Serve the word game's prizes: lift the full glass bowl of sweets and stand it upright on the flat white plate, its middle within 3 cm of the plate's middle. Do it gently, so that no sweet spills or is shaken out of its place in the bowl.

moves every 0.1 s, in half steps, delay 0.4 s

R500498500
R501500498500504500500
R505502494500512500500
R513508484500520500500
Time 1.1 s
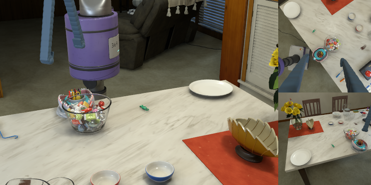C523 R430603576500600501462501408190e436432661

R522514475500524500500
R530520463500526500500
R537526454498530499500
R540534448498532499500
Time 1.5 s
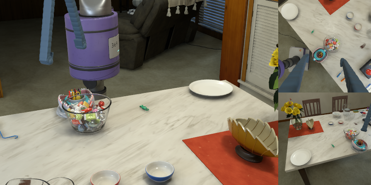C523 R432604574500600501454501411190e437433659

R542538447498530499500
R545542447498532499500
R542546447496532498500
R538550452496530498500
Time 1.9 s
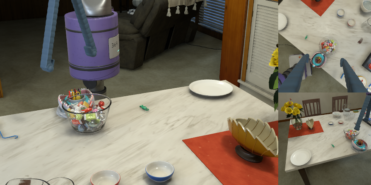C523 R438609566500600501437501422190e439438653

R532552458496528498500
R525550468496524500500
R517544479496520500500
R507530490496516498500
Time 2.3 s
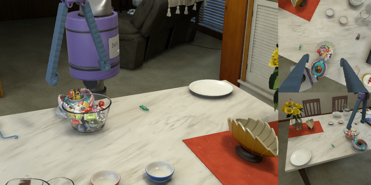C523 R448619554500600502420501440190e445448641

R502520496
R500510500496502498500
hold
hold
